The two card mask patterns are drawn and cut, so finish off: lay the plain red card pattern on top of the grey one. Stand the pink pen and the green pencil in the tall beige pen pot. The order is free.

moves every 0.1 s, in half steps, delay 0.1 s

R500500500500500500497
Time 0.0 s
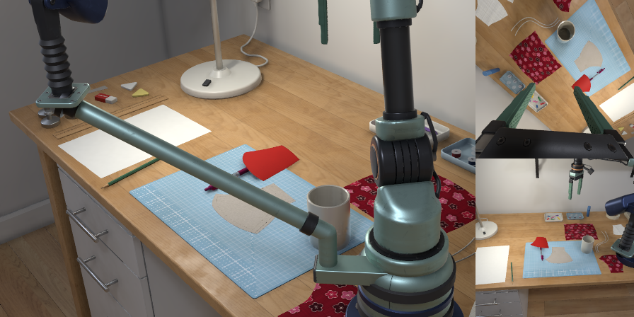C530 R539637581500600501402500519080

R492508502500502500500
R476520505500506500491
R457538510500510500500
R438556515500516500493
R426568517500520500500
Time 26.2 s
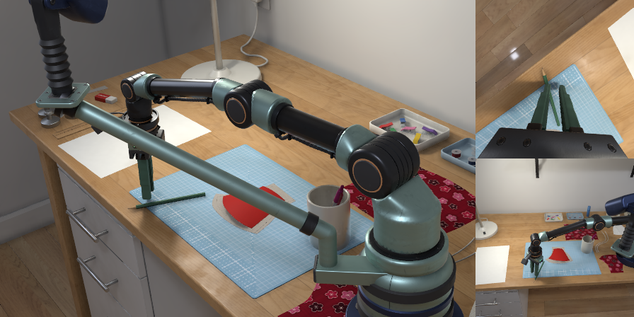C530 R437712588494600507501493600023

R503502495500444496506
R500500496502442497500
R500500496502442497505
R503498495500442496500
R503500495500444496505
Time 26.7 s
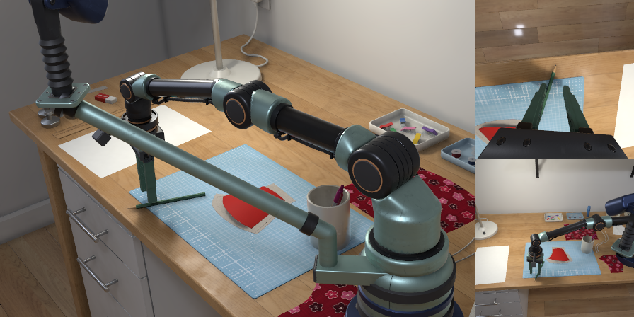C530 R437712587495600505455493589034

R502500497500448496500
R500500496501454498500
R502500497501462498500
R502500497499470497503
R501500498499480497500
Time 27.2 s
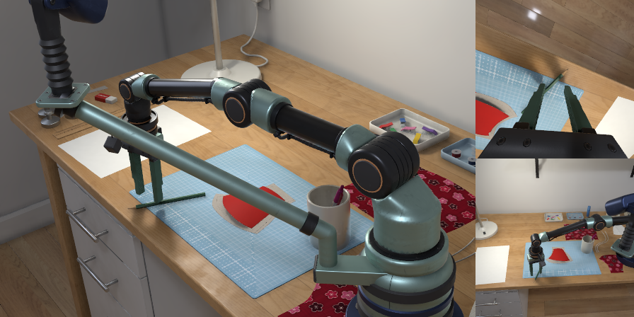C530 R437712586496600504420494560039

R501500498500490500500
hold
R500500500
R500502500500500500500
hold
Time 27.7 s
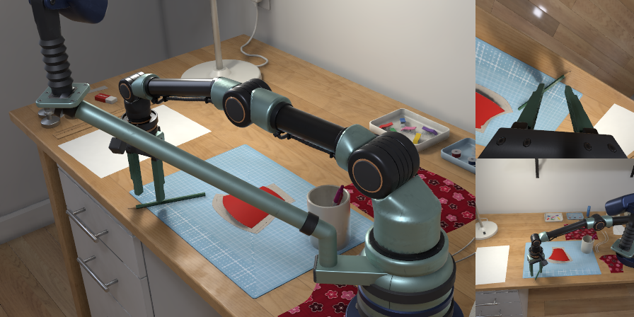C530 R438712585496600504414495551042

hold
hold
R498500499500508500480
R497500498500518500500
R495500497499532502500
R493500496499546502500
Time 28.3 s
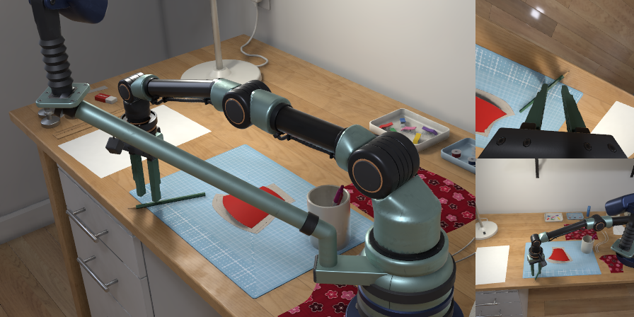C530 R437713585496600504419495559022

R491500495498554503500
R489502496500556504500
R489502496500554504500
R490502497498552503500
R493502496499544502500
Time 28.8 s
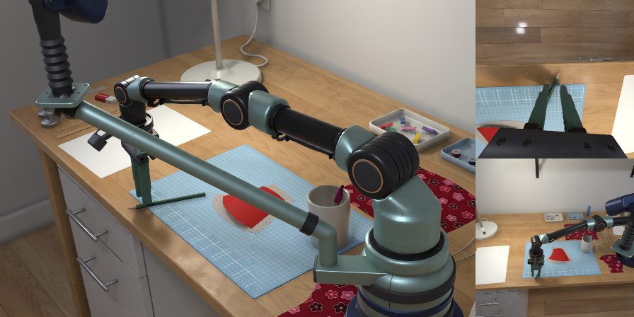C530 R435713584495600505457494590022

R495502497499534502500
R496510500499522502500
R497518501499512502500
R498518499
R497514501500502500500
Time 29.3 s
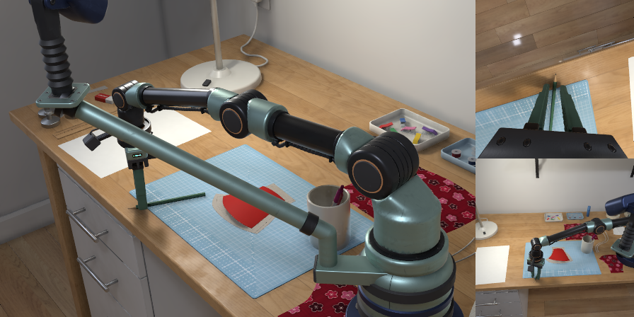C530 R433716584495600505480494598022

R499508502
R500504500500500500478
hold
hold
hold
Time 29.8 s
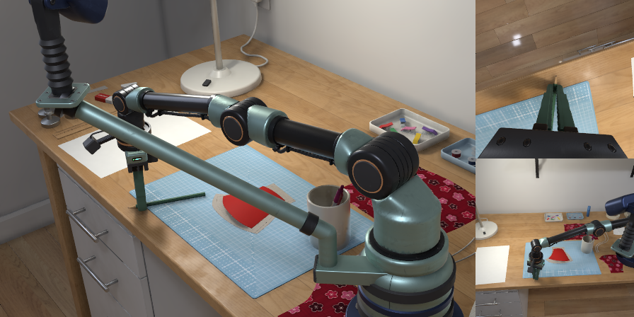C530 R433717584495600505480494598007

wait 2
R506484497
R516466493500498500500
R533444482496490495500
R555432469491480488500
R570432462482468483500
